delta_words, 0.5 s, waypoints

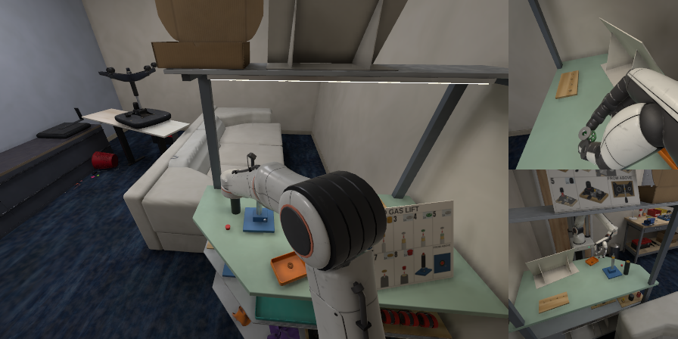R 134 549 632, 26 69 67, 93 0 -37, 7, tips 22 46 176, 22 85 178, 9 63 91, -14 60 81, -31 59 74. Base. Camera 762, 0 56 83, 100 0 0

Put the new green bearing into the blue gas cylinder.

R left 123 up 54 near 21 ccw 4 close 7t501506498i501494498m500500500r500500500l501500501 B500500500
